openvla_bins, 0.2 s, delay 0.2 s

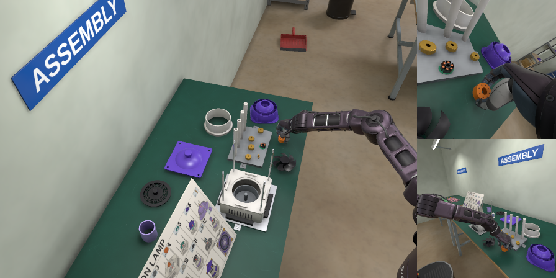R 312 -7 1451, 3 67 74, -32 -70 64, 31, tips 12 16 105, 20 60 106, 6 60 106, -8 35 48, -18 35 44. Base. Camera 1124, -3 -67 -74

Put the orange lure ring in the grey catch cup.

127 116 114 128 128 128 52 128 128 128 128 128 128 128 128 128 128 128 128 128 128 128 128 128 128
